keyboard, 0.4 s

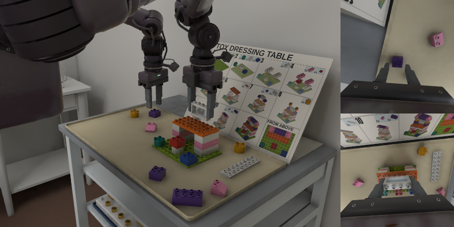R 88 307 839, 0 100 0, 63 0 -78, 63. L -57 368 1082, 0 100 0, -62 0 -79, 42. Base. Camera 422, 0 35 94, 100 0 0

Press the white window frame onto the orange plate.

R> d2 f6 w4 x10
